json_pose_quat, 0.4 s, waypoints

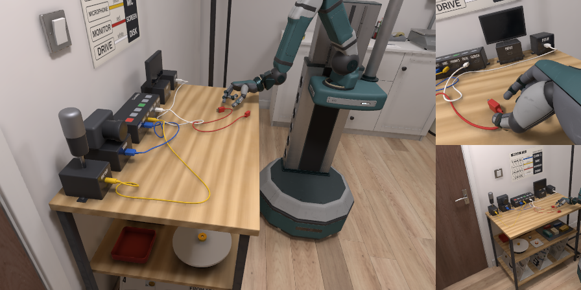R 268 -478 36, 71 -42 -56, -44 -89 11, 17, tips 15 24 124, 15 69 126, 6 43 74. Base. Camera 1334 -423 525, -83 -7 -55, -12 99 5
{"arm": {"position": [0.268, -0.478, 0.036], "rotation": [0.152, 0.866, -0.175, 0.443], "gripper": 0.017, "thumb": [0.015, 0.024, 0.124], "index": [0.015, 0.069, 0.126], "middle": [0.006, 0.043, 0.074]}, "base": [0.000, 0.000, 0.000]}

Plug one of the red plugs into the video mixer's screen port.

{"arm": {"position": [0.283, -0.506, 0.019], "rotation": [0.166, 0.860, -0.164, 0.454], "index": [0.015, 0.070, 0.126]}}
